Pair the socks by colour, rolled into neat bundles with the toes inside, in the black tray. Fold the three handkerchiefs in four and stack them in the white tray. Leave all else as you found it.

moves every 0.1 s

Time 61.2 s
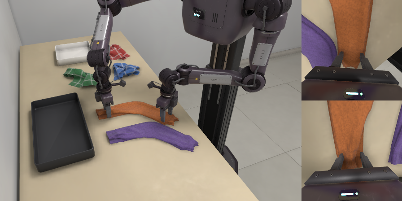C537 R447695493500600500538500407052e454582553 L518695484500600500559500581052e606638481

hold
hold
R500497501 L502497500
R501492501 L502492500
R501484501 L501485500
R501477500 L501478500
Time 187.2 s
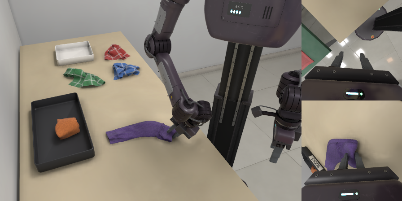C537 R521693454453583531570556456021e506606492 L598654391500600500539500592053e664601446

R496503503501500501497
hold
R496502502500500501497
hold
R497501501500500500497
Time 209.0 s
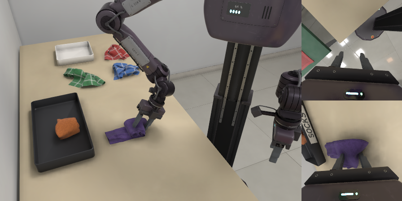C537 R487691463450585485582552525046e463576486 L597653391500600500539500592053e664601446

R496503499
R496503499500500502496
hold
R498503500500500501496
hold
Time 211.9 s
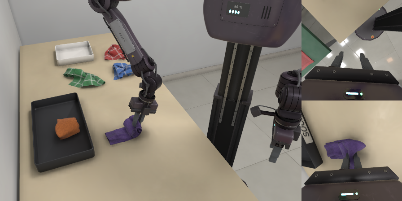C537 R483686461471595489590531531011e457559495 L597653391501600500539500592053e664601446

R495492498505499487497
R495493498505498487500
R494494499505498487500
R493495499505498487500
R493496498505499487500
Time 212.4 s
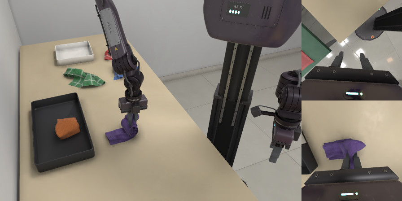C537 R480683460493600497593508535010e455550497 L597653391501600500539500592053e664601446

R493497497506499487500
R493498497506498486497
R493498497506498486500
R493498497506499486500
R492499497506499486500
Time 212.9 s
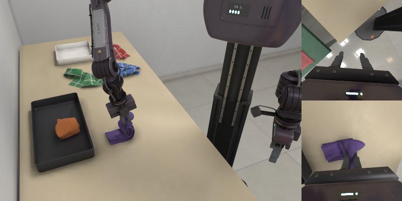C537 R474682458522597510590476537010e455552493 L597653391501600500539500592053e664601446

R490500496506499485500
R488502495506499485500
R486504495506498485500
R487506495507499485500e505527457
R490507496506500486500e509527453
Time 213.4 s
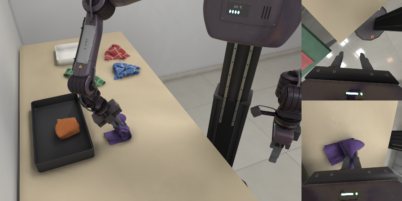C537 R467684456548585522578447534009e456563478 L597653391501600500539500592053e664601446

R491507498505500489500e513527454
R492507499505500490500e522530449
R493503496e519524460
R496500495e510510483
Re502503496
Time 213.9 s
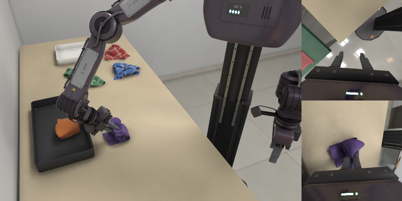C537 R463686453560575527569434530009e464574458 L597653390501600500539500592053e664601447

R501500503500500500500
R501499502
hold
hold
hold
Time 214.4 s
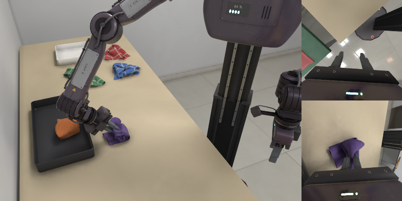C537 R463687453560575527569434530009e464575458 L597653391501600500539500592053e664601447

R501499501
hold
hold
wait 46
R500500501499500503500
R498501499498500505505
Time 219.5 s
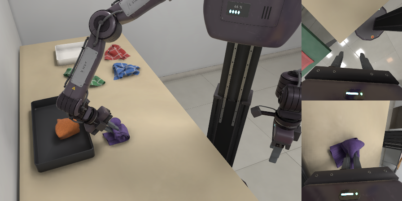C537 R462687453558577526571436531009e463574460 L597653391501600500539500592053e664601447

R497500499498500504500
R499499499499500502519
R500497499
R500497499499500501500
hold
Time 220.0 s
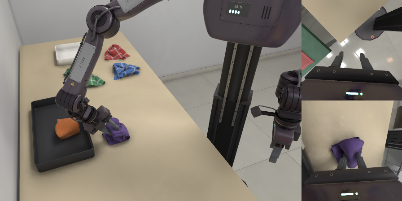C537 R461687453556579525573439532028e461571463 L597653391501600500539500592053e664601447

R501498501500500501500
R501497500
R500497500
R498497499499500502500
R496495498498500504500
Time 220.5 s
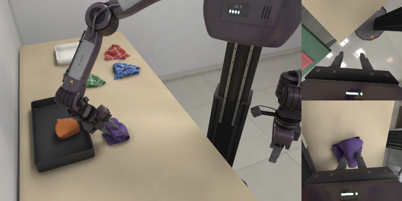C537 R460686452553581524574442533028e460570465 L597653391501600500539500592053e664601447

R494491498498500505500
R494489497498500505500
R495489498498500505500
R496488498497500505510
R499487499496500508500
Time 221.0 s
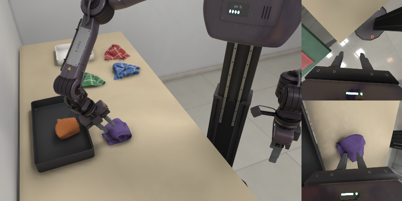C537 R457681451546586521579450535028e456562473 L597653391501600500539500592053e664601447

R502486501495500511521
R505485503495500512500
R507484503495500512532
R508487502494500512500
R507490502494501512510
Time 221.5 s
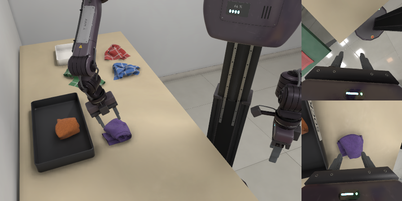C537 R459673452523597510588475539066e454549490 L597653391501600500539500592053e664601447

R506493502497507509500
R506496502499512506508
R506498502500515504500
R505498502500515503507
R504498502500515504500
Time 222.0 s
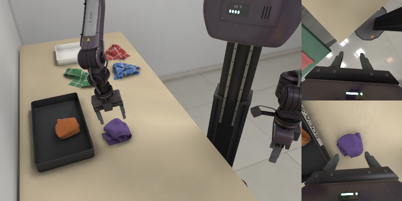C537 R461671453515599505597484519082e454545496 L597653391501600500539500592053e663601446

R505499502500515504507
R505499502500515504500
R504498502500515504507
R504498502500515504500
R503499502500515504507
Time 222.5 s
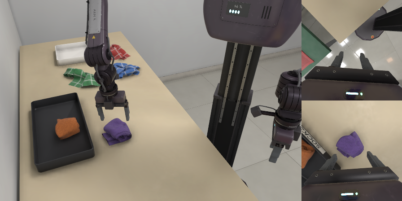C537 R463671453508600502599492490096e455543499 L597653391501600500539500592053e664601447

R503499501500515504500
R503499501500515504507
R502499501500515504500
R501499501500513504500
R501499501500508503500
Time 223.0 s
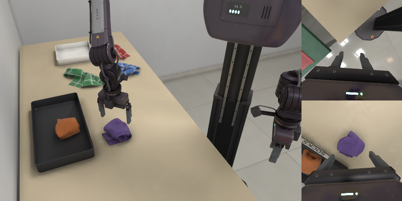C537 R464671454501600501593499463110e455542499 L597653391501600500539500592053e664601446

hold
R502499500
hold
R502499500499501500500
R504500502497506502500
R506501504496512504500
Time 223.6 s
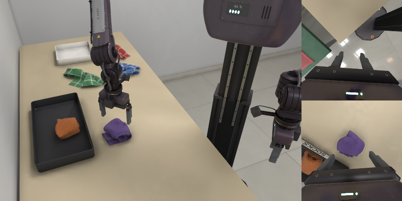C537 R464671454499600499590500457110e455541500 L597653391501600500539500592053e664601446

R507502504495515505500
R506502503495516505500
R505503503495515505500
R504504503494515505500
R504504502494515505500
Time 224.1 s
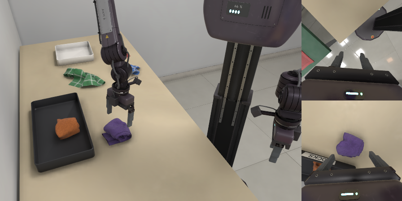C537 R467673456488599491573503432110e456541501 L597653391501600500539500592053e663601446

R504504501495515505500
R503505502495515505500
R502505501495515505500
R501505501495515505500
R500505501495514505500
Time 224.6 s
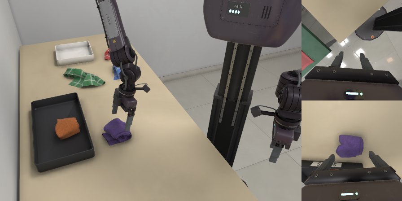C537 R468676456477596487553501415110e456545500 L597653391501600500539500592053e663601446

R500506501496508504500
R500507500497502503500
R500508500498500503500
R499509500499500503500
R499509499499500503500
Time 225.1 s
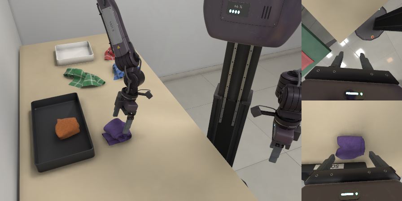C537 R467681456469594484544499410110e456550498 L597653391501600500539500592053e663601446

R499509499499500503500
R499508498e499508491
R499507496e499506492
R499507494
R499509497
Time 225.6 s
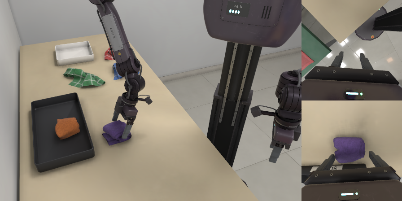C537 R465686454466593483544500410110e456555495 L597653391501600500539500592053e663601446

R499510497
R498511498
R498512499
R498512499
R499509499
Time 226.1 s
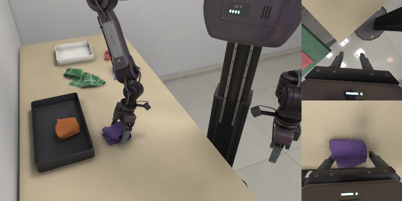C537 R464692453466593484544500410110e457560492 L597653391501600500539500592053e663601446

R499506500
hold
R501500500
R501499500500500500496
hold
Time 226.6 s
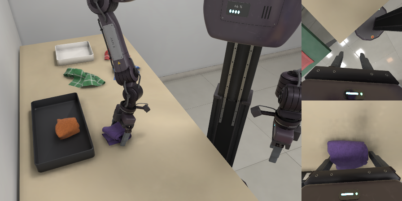C537 R463694452466593483544500410110e457561491 L597653391501600500539500592053e663601446

hold
R501499501500500500496
hold
R502499500500500500496
hold
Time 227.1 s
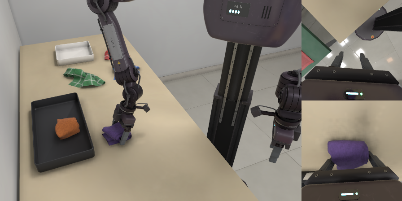C537 R463694452467593484544500410098e457561491 L597653391501600500539500592053e664601446

R501500500499500500496
hold
R501499501500500500496
hold
R501499500500500500496
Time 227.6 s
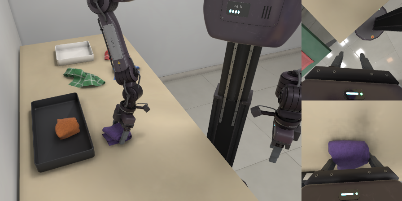C537 R463694452467593483544499410086e457561491 L597653391501600500539500592053e664601446

hold
R501499500500500500496
hold
R501499501500500501496
hold
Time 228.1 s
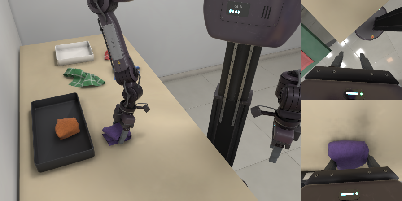C537 R463694452466593483544500410078e457561491 L597653391501600500539500592053e664601446

R502500501500500500496
hold
R501499500500500500496
hold
R501499500500500500496
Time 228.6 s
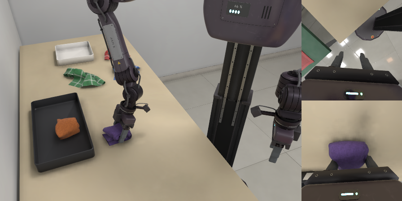C537 R463694452466593483544500410070e457561491 L597653391501600500539500592053e664601446

hold
R501499501500500500496
hold
R501499501500500500497
hold
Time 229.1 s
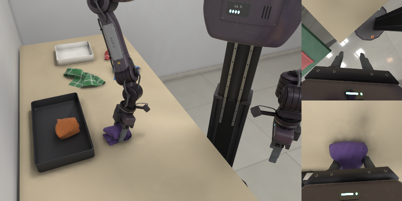C537 R463694453467593484544500410060e457561491 L597653391501600500539500592053e664601446

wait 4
R501500500500500500503
hold
hold
R501491500
R501484500500500500503
R501481501500500501497
R501481501
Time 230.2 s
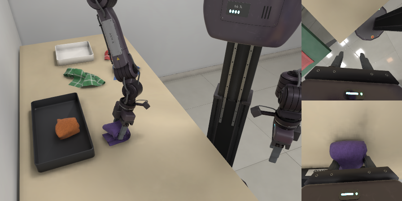C537 R463690452467593484544500410063e456557493 L597653391501600500539500592053e664601446

R501481500
R501482500499500500496
R501482500499500500509
R501482501500500500500
R501482501
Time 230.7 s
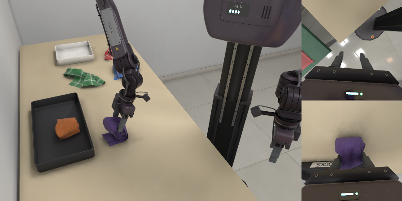C537 R463679452466593483544499410059e456549498 L597653391501600500539500592053e663601446

R501482501
R501481500
R501483500
R501490501
R501496501
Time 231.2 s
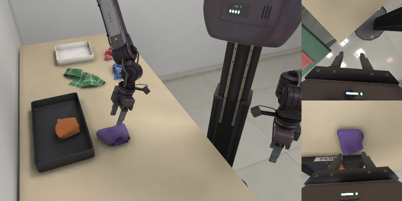C537 R463671453466593483544500410062e456543501 L597653391501600500539500592053e663601446

hold
hold
hold
hold
hold
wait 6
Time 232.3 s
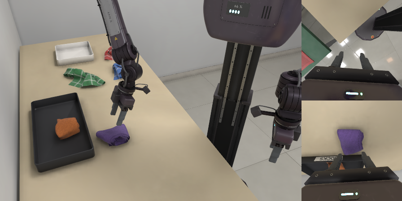C537 R463671453466593483544499410062e456543501 L597653391501600500539500592053e663601446

R501500498502492499504
R500500496504485499508
R500500496504483499500
R501500497504483499512
R500501497504484499500
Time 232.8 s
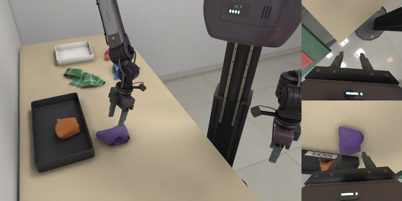C537 R463671451473594481564503424070e456542502 L597653391501600500539500592053e663601446

R500501497505484499508
R501501497505483498500
R501501497504483498504
R501502497504483499500
R501503498504483499504
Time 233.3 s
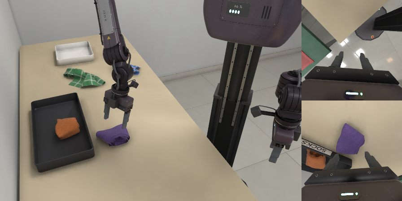C537 R463672449481597482586507449082e456542501 L597653391501600500539500592053e663601446

R501503498504483499500
R501503498504484499504
R502503498505484499500
R502503499505483499504
R501503499504483498500
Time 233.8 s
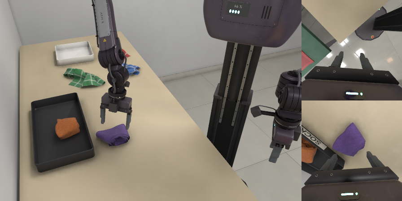C537 R463675448489598486598508480094e455544499 L597653391501600500539500592053e663601446

R501503499504484498504
R501504499505484499500
R502504500505483499504
R501504500504483499500
R502504500504483499504
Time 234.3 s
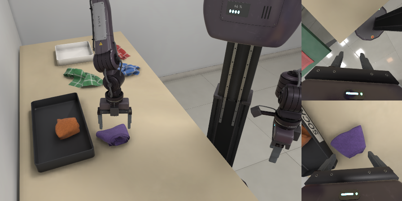C537 R463677447495599491599506509102e455547497 L597653391501600500539500592053e664601446

R501504500504483499500
R501504500504484499504e498505490
R502505501505484499500
R501505501504484499500
R501506502503490499500
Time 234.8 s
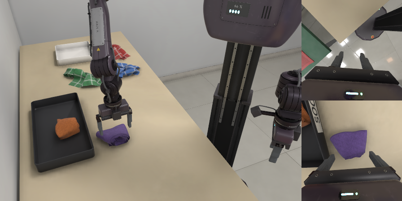C537 R463680447500600499590501543110e454550492 L597653391501600500539500592053e664601446

R502506501
R502508501
R501510501
R501510501
R501509500
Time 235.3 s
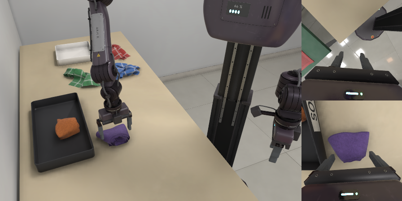C537 R463685447500600500589500546110e454554489 L597653391501600500539500592053e664601447

R501506500
hold
hold
hold
hold
R500506501
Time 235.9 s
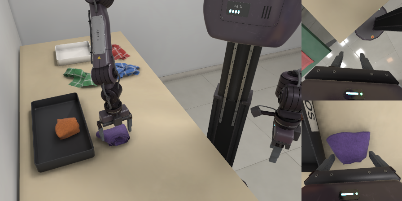C537 R463687447500600500589500546110e455555489 L597653391501600500539500592053e664601447

R500513501
R501514500
R501512500
R501509501499501500500
R502505501499501500497
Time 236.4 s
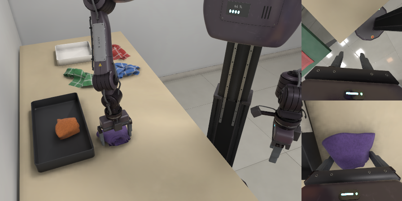C537 R463694447500600500589500545110e455559486 L597653391501600500539500592053e664601447

R501502502
R501500502
R501500503
R501500504500500501497
R501499504
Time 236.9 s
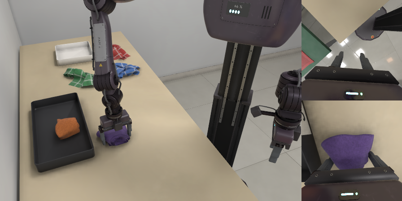C537 R463695449500600500589500545105e456560486 L597653391501600500539500592053e664601446

R502499504500500500497
R502499504
R502499504500500500497
R502499504
R502499504500500500497
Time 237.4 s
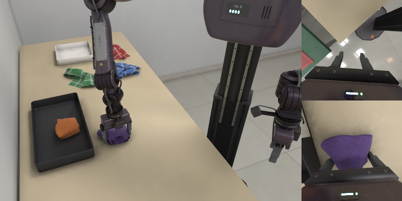C537 R464695450500600500589500545096e456559487 L597653391501600500539500592053e664601446

R503499504
R503500504500500500497
hold
R502499500500500500497
hold
